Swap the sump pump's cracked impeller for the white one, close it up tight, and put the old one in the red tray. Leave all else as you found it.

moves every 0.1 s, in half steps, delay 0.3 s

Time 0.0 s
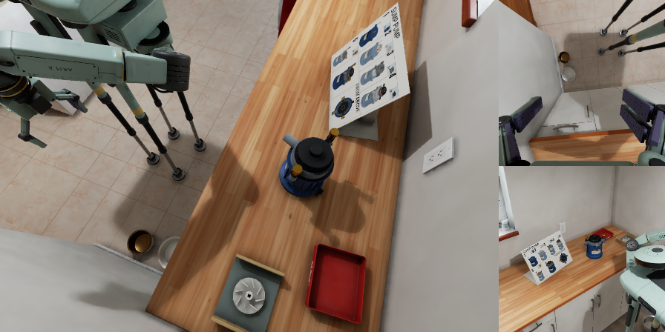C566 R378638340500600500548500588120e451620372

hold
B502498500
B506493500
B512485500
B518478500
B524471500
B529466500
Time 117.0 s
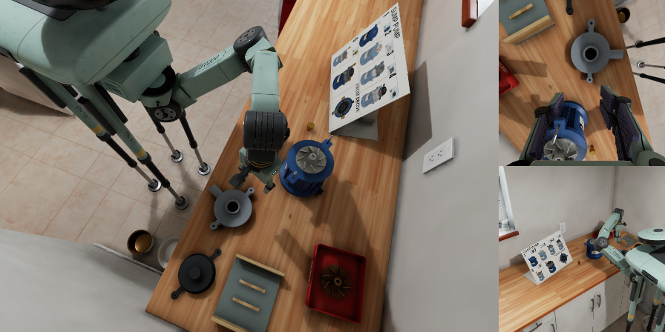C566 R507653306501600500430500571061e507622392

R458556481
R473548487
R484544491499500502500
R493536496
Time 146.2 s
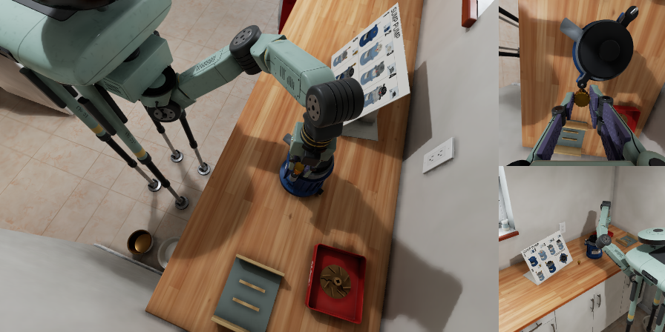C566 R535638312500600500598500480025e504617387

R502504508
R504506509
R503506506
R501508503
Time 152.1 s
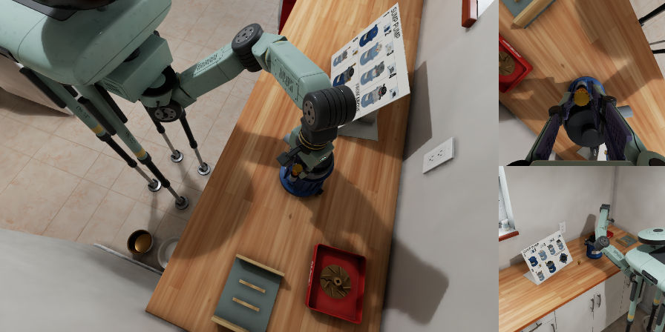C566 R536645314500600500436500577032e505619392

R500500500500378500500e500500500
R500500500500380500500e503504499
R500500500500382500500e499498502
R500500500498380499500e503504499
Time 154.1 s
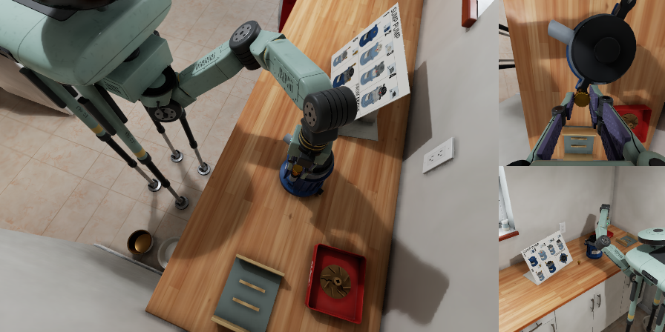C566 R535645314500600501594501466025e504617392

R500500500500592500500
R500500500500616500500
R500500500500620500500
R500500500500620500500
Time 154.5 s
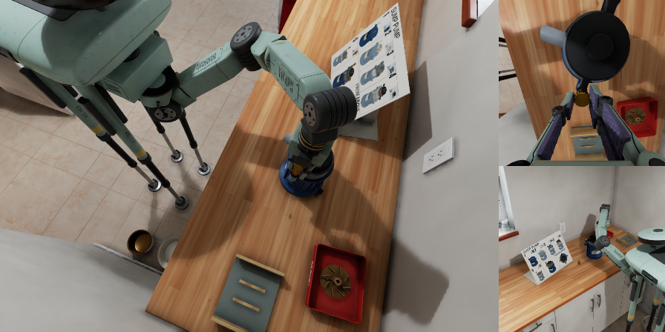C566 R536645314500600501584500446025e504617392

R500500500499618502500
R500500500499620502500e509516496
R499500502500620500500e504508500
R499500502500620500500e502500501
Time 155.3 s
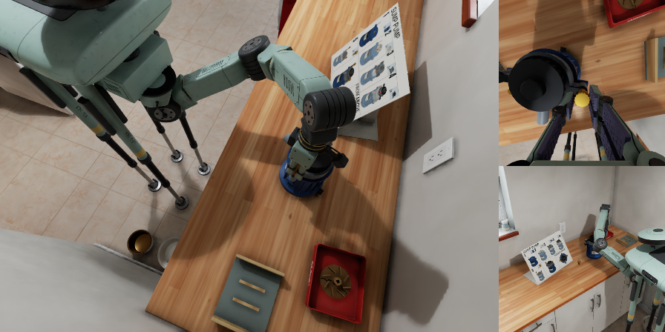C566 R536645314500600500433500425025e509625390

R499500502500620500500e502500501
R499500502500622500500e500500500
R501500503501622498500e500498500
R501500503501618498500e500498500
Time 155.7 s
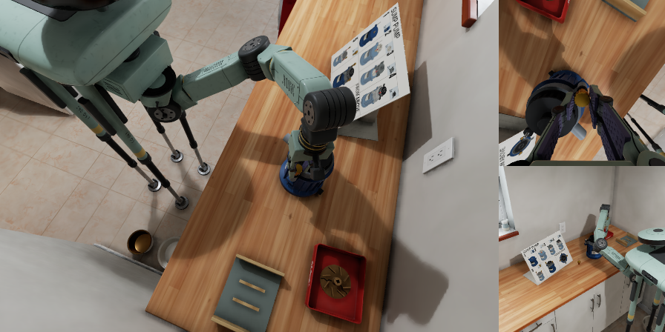C566 R536645314500600499400500502025e509625390

R501500503501620498500e500498500
R501500503500620500500e500498500
R501500503500618500500e500498500
R501500503501622498500e500498500
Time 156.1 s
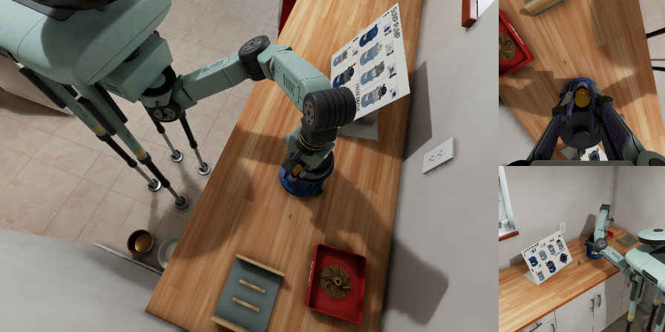C566 R535645314500600499437500578025e509625390

R501500503501620498500e498500499
R502500501500622500500e498498499
R502500501500612500500e498498499
R502500501500570500500
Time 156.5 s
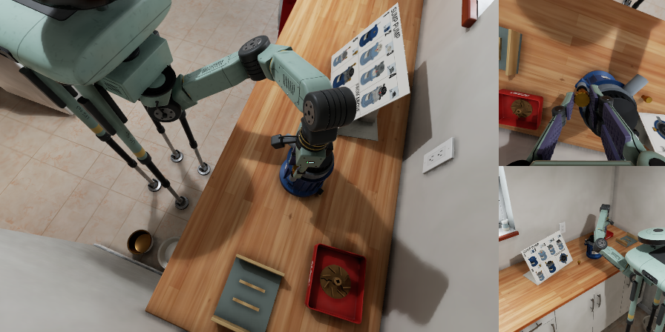C566 R535645314500600500519500598025e509625390

R502500501500528500500
hold
hold
R502500501501500498510
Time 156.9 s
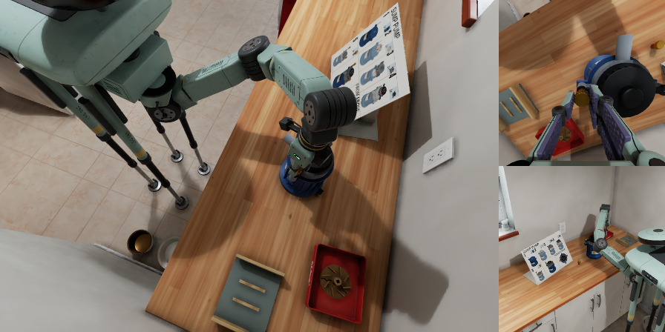C566 R535645314499600500573501568025e509625390

R502500501500500500508
hold
hold
R498500499501492498500
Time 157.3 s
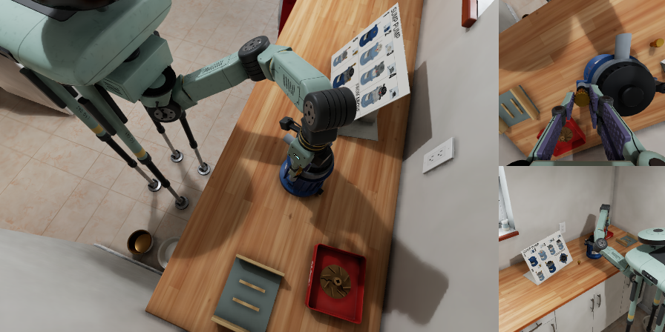C566 R535645314500600500574500567027e509626390

R500500500501452498500
R500500500500408500500
R500500500500386500500
R500498500498380499500e481466510
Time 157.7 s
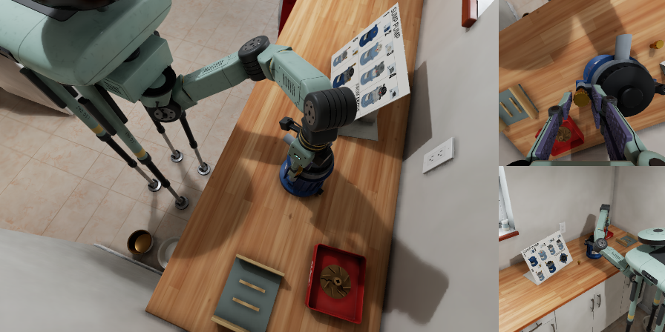C566 R535645314500600500570500572033e509625390

R500498500498382499500e486476508
R500500500500380500500e494490503
R500502500499382502500e497496501
R500500500500382500500e499498502
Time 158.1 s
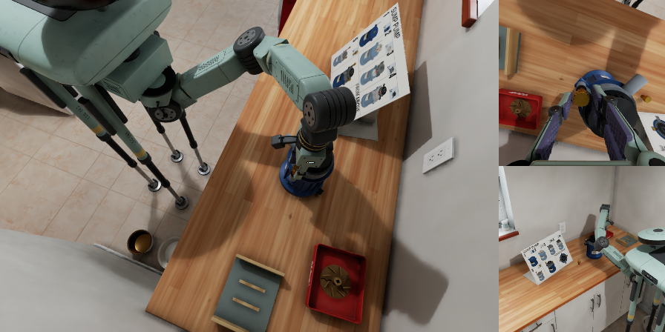C566 R536645314500600500495500600033e506620391

R500498500500382500500e500500500
R500500500500380500500e500500500
R500502500500378500500e502506501
R500500500500378500500e499500502
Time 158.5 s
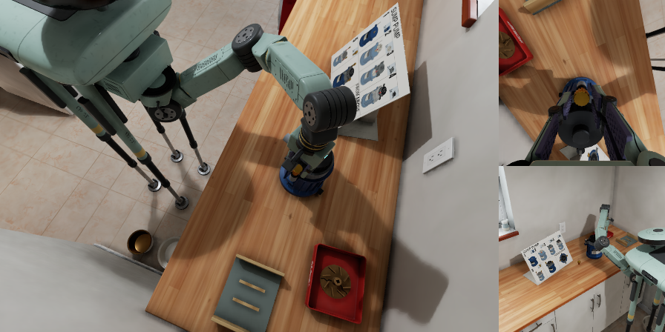C566 R536645314500600500422500562033e505619392

R500500500500382500500e500502500
R500498500500380500500e497496501
R500500500500382500500e500502500
R500500500500380500500e499498502
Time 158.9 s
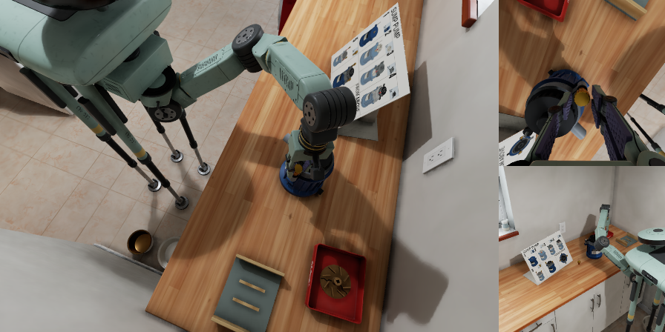C566 R536645314500600500402500479033e505619392

R500500500500380500500e503504499
R500500500500382500500e500498500
R500500500500380500500e503504499
R500500500500380500500
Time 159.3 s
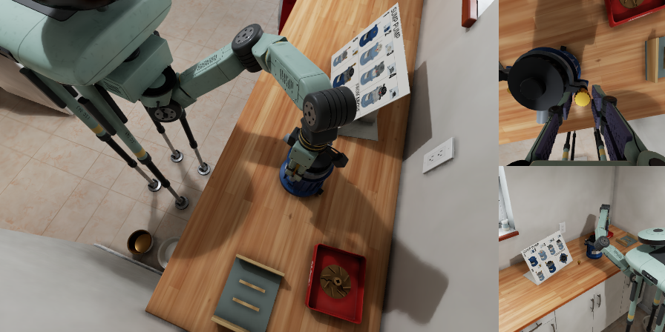C566 R536645314500600500452500412033e505619392

R500500500500378500500e501502498
R500500500500378500500
R500500500500378500500e504504498
R500500500500390500488
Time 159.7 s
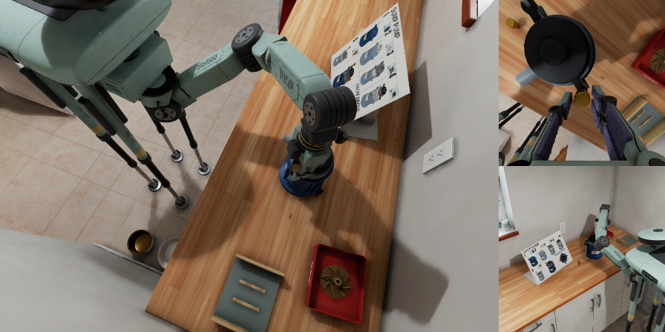C566 R536645314500600500535500406033e505618392

R500500500500430500500
R500500500500472500500
hold
hold
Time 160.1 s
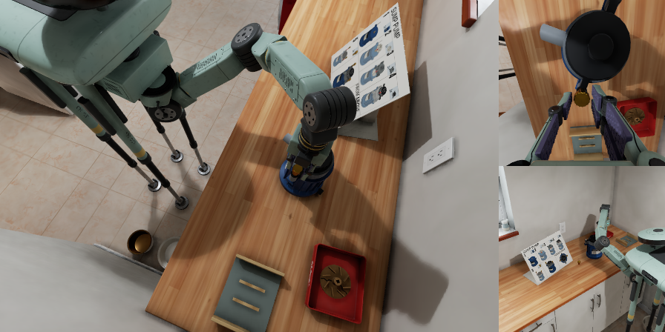C566 R536645314500600500592500462032e505618392

hold
R500500500500508500495
R500500500500548500500
R500500500500592500500e520528493
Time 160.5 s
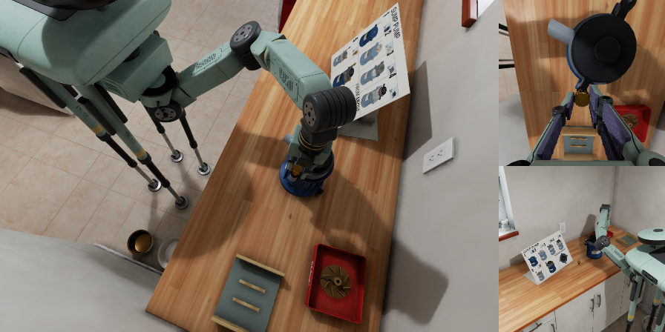C566 R535645314500600500594500466025e504617392

R500500500500616500500
R500500500500620500500
R500500500500618500500
R500500500500618500500e510516494
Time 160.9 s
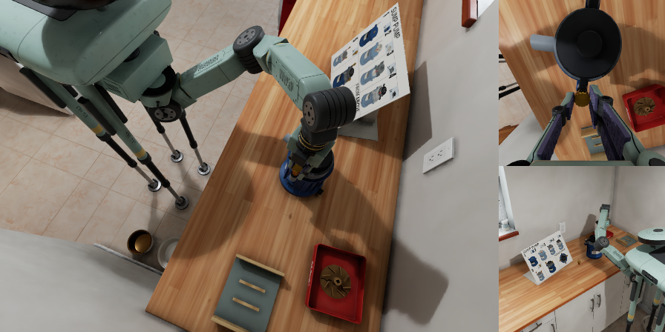C566 R536645314500600500571500429025e506620392

R500500500500620500500e504506498
R500500500500622500500e501502498
R499500502500620500500e502504501
R499500502500620500500e500500500
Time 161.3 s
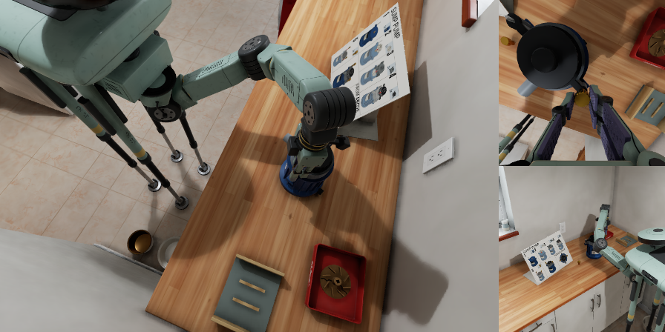C566 R536645314500600500492500400025e509625390

R499500502502618501500e498496499
R499500502502620501500e500500500
R499500502501620498500e502502501
R499500502500620500500e499502502
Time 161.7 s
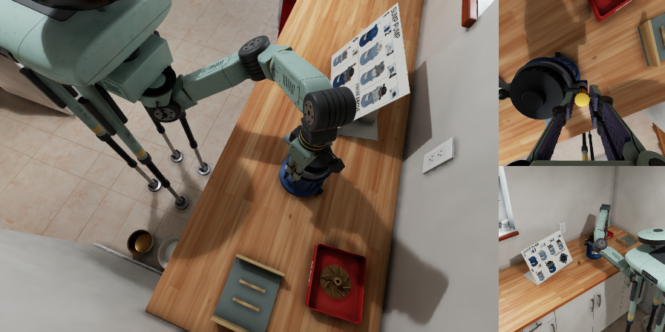C566 R536645314500600499419500441025e509626390

R499500502500620500500e499500502
R501500503501620498500e499500502
R501500503501622498500e500500500
R501500503501618498500e500498500
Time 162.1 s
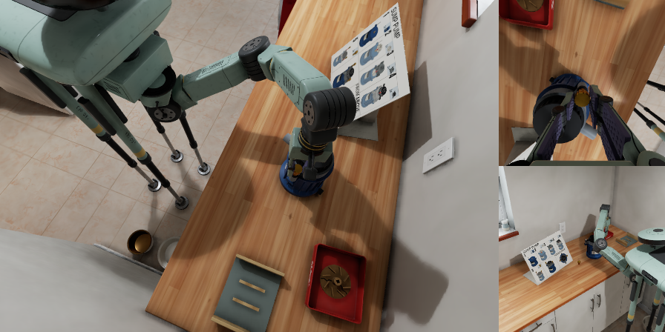C566 R536645314500600499403500523025e510626390

R501500503500618500500e499498502
R501500503500618500500e499498502
R501500503501618498500e500498500
R501500503501618498500e500498500
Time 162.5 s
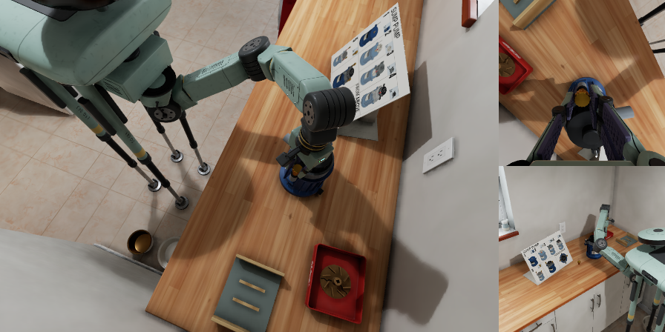C566 R535645314500600499456500590025e510626390

R502500501501622498500e500498500
R502500501500610500510e498498499
R502500501500572500508
R502500501501528498500
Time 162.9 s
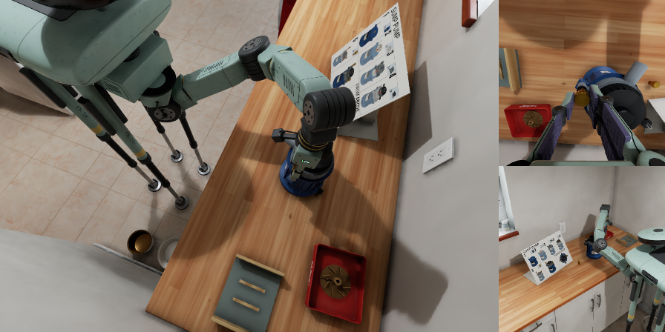C566 R535645314500600500539501592025e510626390

hold
R500500500500492500500
R500500500500452500500
R500500500500408500500
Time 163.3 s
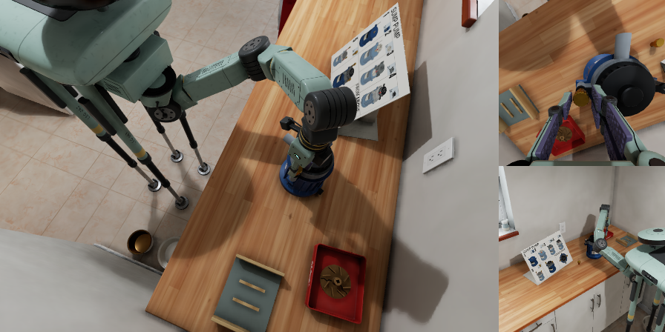C566 R536645314500600500574500567033e510626390

R500500500500386500500
R500500500500380500500e481468510
R500500500500382500500
R500500500500382500500e491488504
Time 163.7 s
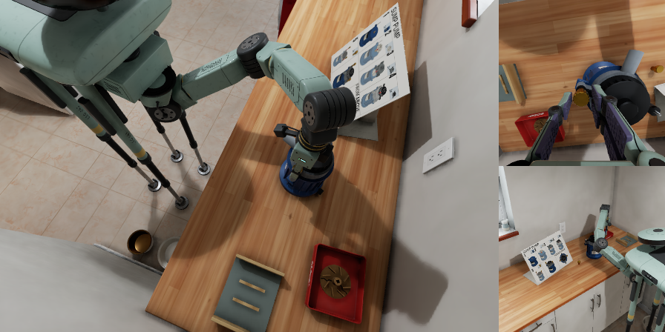C566 R536645314500600500538500592033e508624391

R500500500498380499500e501502503
R500500500497382501500e503504502
R500500500500378500500e500500500
R500500500500380500500e500500500
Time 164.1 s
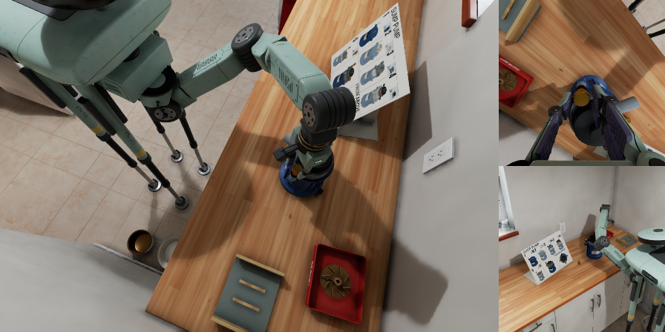C566 R536646314500600500455500589033e505619392

R500500500500382500500e500500500
R500500500500378500500e497498501
R500500500500378500500e503504499
R500500500500382500500e500500500
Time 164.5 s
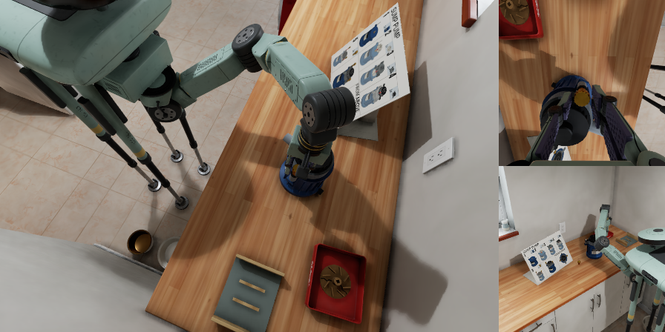C566 R536646314500600500403500524033e505619392

R500500500500382500500e500502500
R500500500500382500500e497496501
R500500500500382500500e502502501
R500500500500378500500e497498501
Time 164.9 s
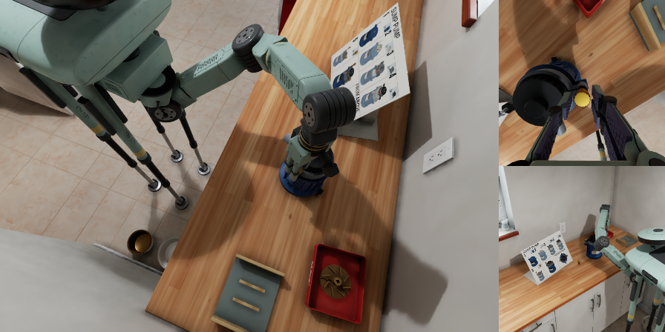C566 R536646314500600500420500440033e505619392

R500500500500382500500e500502500
R500498500500382500500e497498501
R500500500500382500500e503504499
R500500500500380500500e499498502
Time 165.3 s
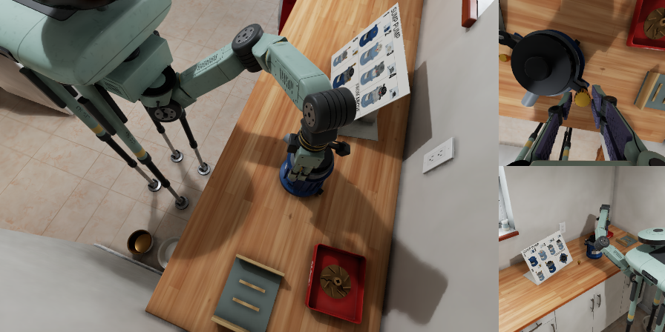C566 R536646314500600500494500400033e505619392

R500500500500378500500e503504499
R500500500500388500500
R500502500500426500500
hold
